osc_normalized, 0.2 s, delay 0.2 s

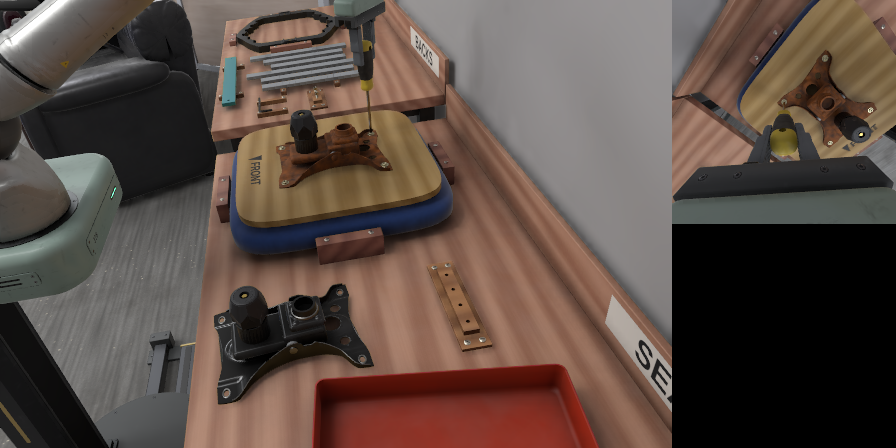R 649 310 256, 0 0 -100, -68 -74 0, 31. Base. Camera 492 -770 624, 4 81 -58, 99 -13 -11

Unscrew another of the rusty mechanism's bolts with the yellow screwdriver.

[0.003, -0.004, 0.000, 0.000, -0.001, 0.667, 0.61, 0.000, 0.000, 0.000]
